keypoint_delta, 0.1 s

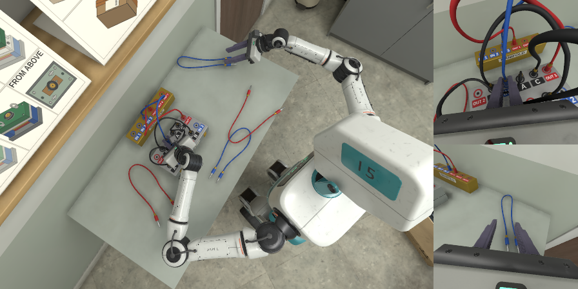R 51 977 657, -78 61 12, 15 0 99, 50. L -221 991 248, -51 71 48, 69 0 73, 13. Base. Camera 1085, 0 97 22, 100 0 0

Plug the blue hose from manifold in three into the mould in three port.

R500500500 L501497500506498511490498493 B500500500
